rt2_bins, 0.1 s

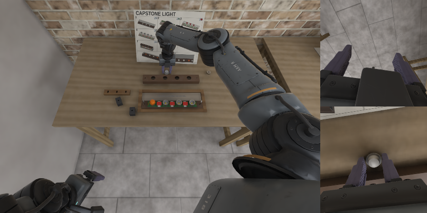R 550 -567 864, 0 -1 -100, -79 -62 0, 36. L 340 121 1077, 0 0 -100, 20 -98 0, 94. Base. Head -52 63. Camera 199 -50 1568, 28 -36 -89, -79 -62 0

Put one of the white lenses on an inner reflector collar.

0 128 128 128 128 128 128 254 128 128 128 128 128 128 0 128 128 128 128 128
